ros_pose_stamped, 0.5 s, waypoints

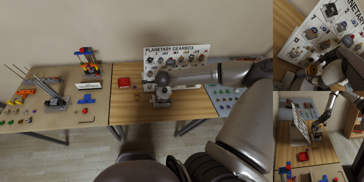R 510 -163 130, 0 0 -100, 94 -35 0, 17, tips 13 19 104, 12 60 106, 5 37 62, -8 34 55. Base. Camera 121 -7 669, 55 -4 -83, -7 -100 0
pose: {position: {x: 0.5098, y: -0.1634, z: 0.1297}, orientation: {x: 0.821, y: 0.571, z: -0.001, w: 0.000}}
gripper: {position: 0.0173}
thumb: {thumb_x: 0.0131, thumb_y: 0.0186, thumb_z: 0.1042}
index: {index_x: 0.0123, index_y: 0.0602, index_z: 0.1058}
middle: {middle_x: 0.0054, middle_y: 0.0367, middle_z: 0.0620}
ring: {ring_x: -0.0082, ring_y: 0.0336, ring_z: 0.0555}
base: {forward: 0.0000, left: 0.0000, turn_left: 0.000}

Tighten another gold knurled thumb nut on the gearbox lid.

pose: {position: {x: 0.5090, y: -0.1625, z: 0.1282}, orientation: {x: 0.772, y: 0.635, z: 0.002, w: 0.003}}
thumb: {thumb_x: 0.0121, thumb_y: 0.0186, thumb_z: 0.1042}
index: {index_x: 0.0122, index_y: 0.0600, index_z: 0.1058}
middle: {middle_x: 0.0054, middle_y: 0.0370, middle_z: 0.0616}
ring: {ring_x: -0.0082, ring_y: 0.0334, ring_z: 0.0552}
